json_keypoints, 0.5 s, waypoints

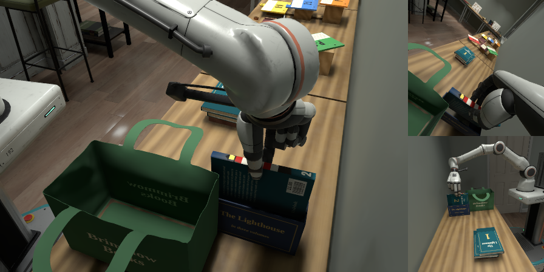R 738 -50 212, 5 -4 -100, 14 99 -4, 11, tips 21 51 175, 33 83 178, 8 84 177, -14 61 79, -31 60 72. Base. Camera 728 -477 631, -16 75 -65, 98 21 0
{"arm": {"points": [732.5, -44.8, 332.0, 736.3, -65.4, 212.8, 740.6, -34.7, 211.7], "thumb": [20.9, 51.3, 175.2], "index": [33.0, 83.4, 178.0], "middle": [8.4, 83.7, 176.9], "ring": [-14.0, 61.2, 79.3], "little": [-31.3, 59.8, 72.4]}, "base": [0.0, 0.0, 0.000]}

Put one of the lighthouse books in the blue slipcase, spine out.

{"arm": {"points": [734.8, -45.3, 279.1, 738.7, -60.5, 159.7, 741.5, -40.7, 159.0], "thumb": [23.3, 77.4, 165.6], "index": [30.3, 66.2, 171.3], "middle": [7.6, 67.7, 168.7], "ring": [-14.2, 61.6, 79.0], "little": [-30.8, 59.7, 72.4]}, "base": [-0.1, 0.1, 0.000]}
